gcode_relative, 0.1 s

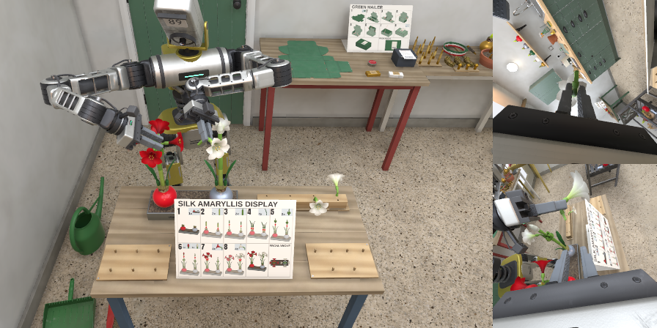R 476 -195 503, 7 76 -65, 97 -20 -12, 22. L 490 -47 494, 96 -6 -28, -13 76 -63, 12. Base. Camera 1397 -250 1254, -68 25 -68, 32 95 3

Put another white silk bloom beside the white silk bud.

T1 G91 G1 X5.8 Y10.8 Z6.1 A1.8 B-0.1 C4.1 S21.9
T2 G91 G1 X0.0 Y0.0 Z0.0 A0.0 B0.0 C0.0 S0.5
